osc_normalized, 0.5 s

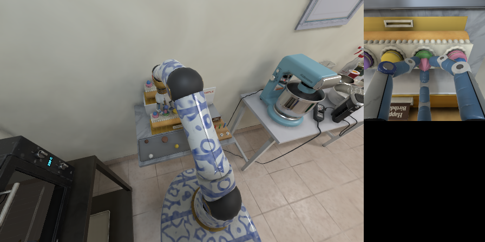R 591 88 118, -1 0 -100, 50 87 0, 18, tips 0 -17 147, 15 9 147, -14 9 146. Base. Head -14 51. Camera 14 132 723, 61 -16 -78, -25 -97 0

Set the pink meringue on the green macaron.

[0.001, 0.001, -0.008, 0.000, 0.000, 0.000, 0.69, 0.000, -0.046, 0.014, 0.054, 0.032, 0.020, -0.049, 0.033, 0.018, 0.000, 0.000, 0.000, 0.000, 0.000]
